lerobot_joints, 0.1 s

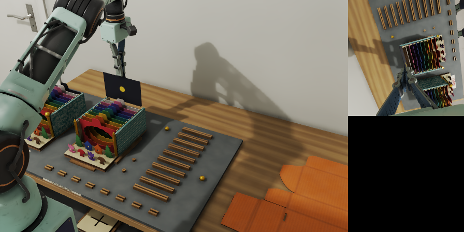R joints -3 60 33 48 -29 78 117, 673 181 1056, 1 0 -100, -100 0 -1, 1. Torso joints 446. Base. Camera -228 -503 1620, 73 38 -56, 46 -89 0
{"j1.pos": -2.9, "j2.pos": 59.8, "j3.pos": 33.0, "j4.pos": 48.0, "j5.pos": -28.8, "j6.pos": 78.0, "j7.pos": 117.5, "grip.pos": 0, "t1.pos": 445.8, "forward.pos": 0.0, "left.pos": 0.0, "turn_left.pos": 0.0}

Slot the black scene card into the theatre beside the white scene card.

{"j1.pos": -1.8, "j2.pos": 60.8, "j3.pos": 34.9, "j4.pos": 49.3, "j5.pos": -30.7, "j6.pos": 76.5, "j7.pos": 118.2, "grip.pos": 0, "t1.pos": 445.6, "forward.pos": 0.0, "left.pos": 0.0, "turn_left.pos": 0.0}
